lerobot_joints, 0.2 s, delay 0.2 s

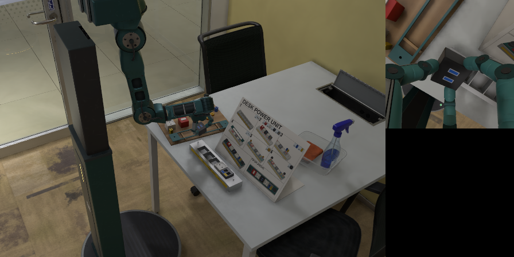R joints 15 0 97 52 -101 72, 408 37 144, 22 20 -95, 13 -98 -18, 43, tips 0 -26 150, 27 16 152, -28 16 152. Torso joints 824. Base. Camera -359 -1269 1323, 38 69 -62, 88 -47 2
{"j1.pos": 15.4, "j2.pos": -0.5, "j3.pos": 97.2, "j4.pos": 52.3, "j5.pos": -101.4, "j6.pos": 71.9, "grip.pos": 29, "thumb_x.pos": 0.0, "thumb_y.pos": -25.7, "thumb_z.pos": 150.3, "index_x.pos": 26.9, "index_y.pos": 15.5, "index_z.pos": 152.0, "middle_x.pos": -28.2, "middle_y.pos": 16.3, "middle_z.pos": 152.0, "t1.pos": 823.7, "forward.pos": 0.0, "left.pos": 0.0, "turn_left.pos": 0.0}

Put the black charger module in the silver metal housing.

{"j1.pos": 26.2, "j2.pos": 0.8, "j3.pos": 99.5, "j4.pos": 40.7, "j5.pos": -105.2, "j6.pos": 62.3, "grip.pos": 19, "thumb_x.pos": 0.0, "thumb_y.pos": -10.6, "thumb_z.pos": 144.1, "index_x.pos": -4.1, "index_y.pos": 1.5, "index_z.pos": 135.1, "middle_x.pos": 2.9, "middle_y.pos": 2.2, "middle_z.pos": 136.1, "t1.pos": 823.7, "forward.pos": 0.0, "left.pos": 0.0, "turn_left.pos": 0.0}
